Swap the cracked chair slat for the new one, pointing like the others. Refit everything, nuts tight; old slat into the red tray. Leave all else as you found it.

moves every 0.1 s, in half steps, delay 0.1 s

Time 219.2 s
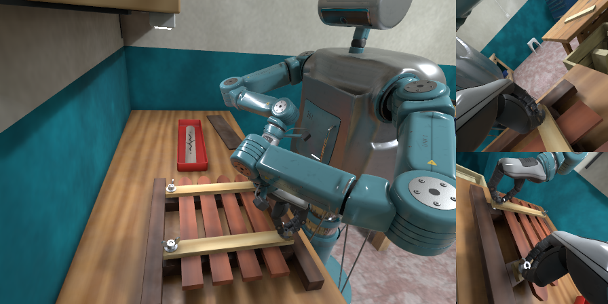C528 R532608410500600500428500431009t514534624i522559625m504556624e510563490 L542608359500600500402500481009t517465624i521439625m504444624e572556317

Rt503506499i499494498 Lt499494499i500506499
Rt501502500i500498499 Lt500498500i500502500
Rt500499500i500501500m500501500 Lt500501500i500499500m500499500e499488497
Rt500499500i500501500m500502500 Lt500501500m500498500
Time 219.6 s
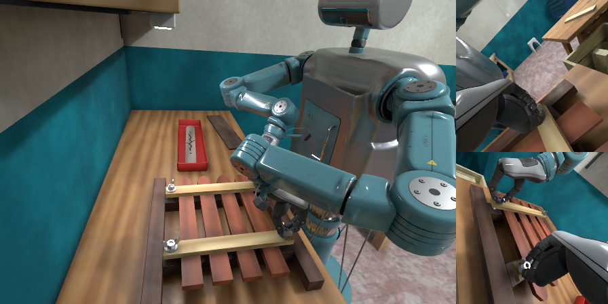C528 R532608411500600500428500431010t514533624i522559625m504556624e510563490 L542608359500600500402500481009t517465624i521439626m504444624e572556317

Rt500498500i500502500m500503500 Lt500502499i500498499m500497500e496488498
Rt500497500i500502500m500503500 L500502500500502500500t500503500i500498500m500497500
R501500498t500494500i500507500m500508501 L501500503t500506500i500494500m500492500
R506496481t501489500i500512500m500513501 L510498513t499510501i500490501m500488501e498492499
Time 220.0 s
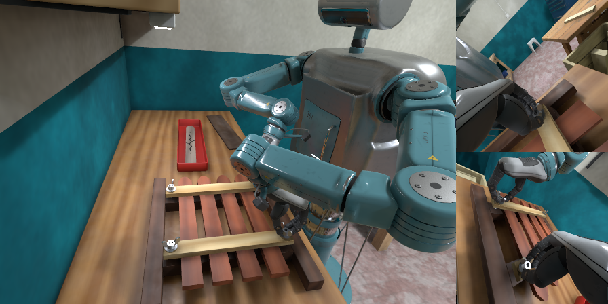C528 R532609410500600500428500431017t514530624i522563625m504560624e510563490 L542608359500600500402500481017t517469624i521435625m504439624e572553317

R508494460t501492500i499510500m500512501 L518496523t499509500i500493500m500489501e500484496
R498494454m500508501 L528496525t499507500i500496500m500493501e504488495
R481498457 L538498523
R466498472 L544500508
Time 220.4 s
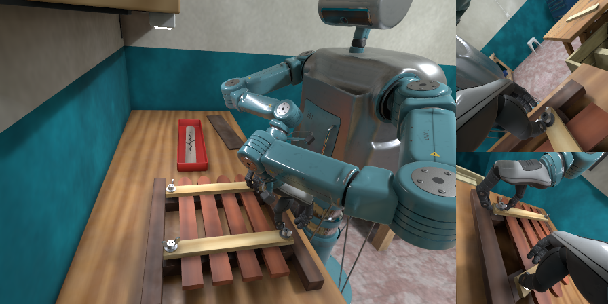C528 R532608403500600500428500430037t514520624i521573625m504571625e511562484 L547608363500600500402500481037t517480624i521428625m504429625e572551316

R457498488 L543500486t498497500m500499500
R458500512t501504500 L529500467
R467500531 L512500457t501495500
R486500544t498504500 L488500458t503495500
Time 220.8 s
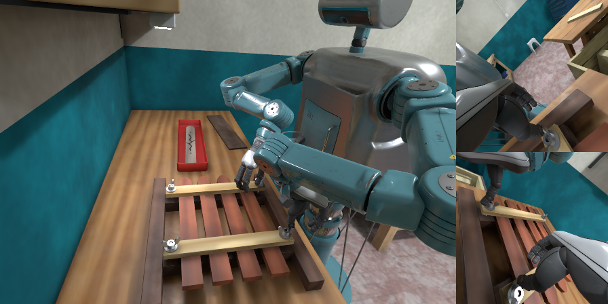C528 R524608402500600500428500430038t518520624i521573625m504572625e511561485 L554608360500600500402500482038t511481624i521428625m504428625e579550313

R507502544t496502500 L469502465t505497500
R529504534t495499500e497502516 L456502486
R541504520t495496500 L456500507t504502500
R545502496t497494501 L466500529t502504500
